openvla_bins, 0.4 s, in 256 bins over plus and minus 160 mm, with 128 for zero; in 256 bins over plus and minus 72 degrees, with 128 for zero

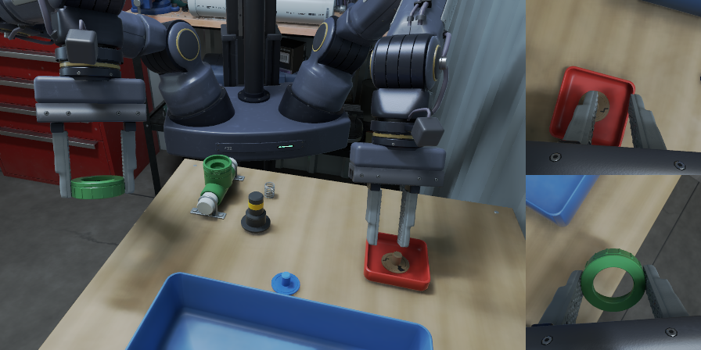R -193 11 476, 0 99 15, -92 6 -39, 56. L 167 81 543, -5 99 16, -100 -6 5, 30. Camera 433, 2 -82 -57

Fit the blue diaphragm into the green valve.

128 128 128 128 128 128 108 60 128 113 126 136 134 69
